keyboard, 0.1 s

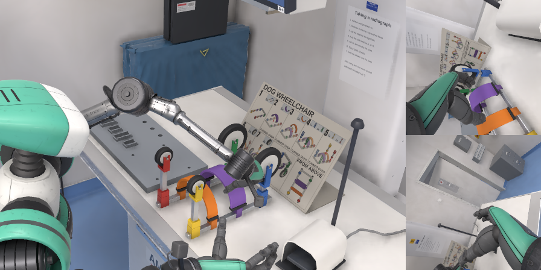R 130 722 789, 43 -11 90, 89 21 -40, 96, tips 15 -12 123, 21 106 124, 4 106 125, -13 107 122, -28 104 102. L 154 892 1185, -34 82 46, -81 -1 -58, 76, tips 15 -1 124, 23 -92 125, 7 -92 125, -10 -40 66, -21 -39 60. Base. Camera 1066, 3 52 85, 100 -5 0

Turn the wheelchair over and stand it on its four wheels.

L> d2 f5 w2 i1
